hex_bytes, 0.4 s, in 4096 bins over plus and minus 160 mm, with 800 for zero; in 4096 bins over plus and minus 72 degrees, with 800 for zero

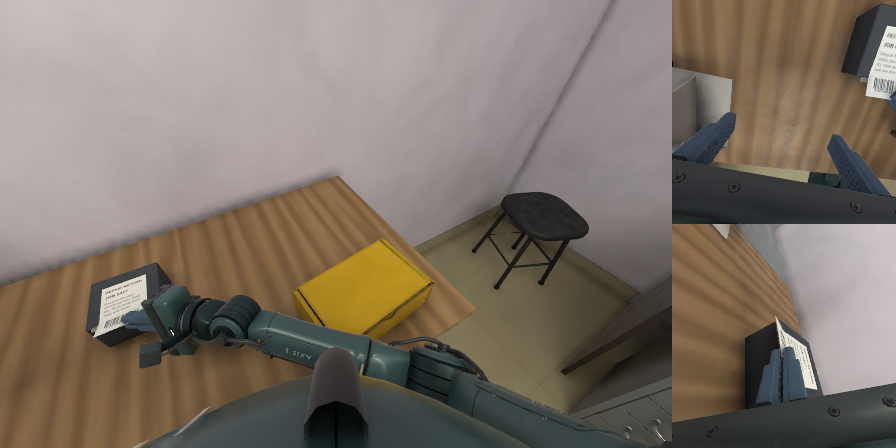R -354 446 222, -96 24 13, -18 -92 35, 2. L -510 328 90, 0 100 1, 91 0 42, 105. Base. Head 0 44. Camera 533, 0 69 72, 100 0 0

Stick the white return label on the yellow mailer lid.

8268497E67FD7FD805FFF8008008008008008000C5800800800800800
